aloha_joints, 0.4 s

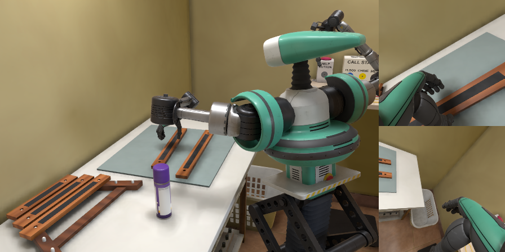R joints 125 89 -64 117 -83 104 -151, 366 -371 380, 0 0 -100, 100 0 0, 96, tips 15 -12 123, 21 106 124, 4 106 125, -13 107 122, -28 104 102. L joints 104 45 -105 95 54 -81 107, 611 232 66, 9 -6 -99, -68 -74 -2, 58, tips 15 -10 124, 21 -84 126, 4 -83 126, -12 -84 122, -28 -86 109. Torso joints 217. Base. Camera -752 877 698, 82 -45 -36, -49 -87 -3
[1.816, 0.777, -1.825, 1.665, 0.938, -1.415, 1.863, 0.61, 0.015, -0.010, 0.124, 0.021, -0.084, 0.126, 0.004, -0.083, 0.126, -0.012, -0.084, 0.122, -0.028, -0.086, 0.109, 2.188, 1.552, -1.113, 2.040, -1.449, 1.813, -2.638, 1.00, 0.015, -0.012, 0.123, 0.021, 0.106, 0.124, 0.004, 0.106, 0.125, -0.013, 0.107, 0.122, -0.028, 0.104, 0.102, 0.217, 0.000, 0.000, 0.000]

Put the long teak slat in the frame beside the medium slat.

[1.789, 0.773, -1.832, 1.657, 0.916, -1.396, 1.878, 0.61, 0.015, -0.010, 0.124, 0.021, -0.084, 0.126, 0.004, -0.083, 0.126, -0.012, -0.084, 0.122, -0.027, -0.086, 0.109, 2.188, 1.552, -1.113, 2.040, -1.449, 1.813, -2.638, 1.00, 0.015, -0.012, 0.123, 0.021, 0.106, 0.124, 0.004, 0.106, 0.125, -0.013, 0.107, 0.122, -0.028, 0.104, 0.102, 0.217, 0.000, 0.000, 0.000]
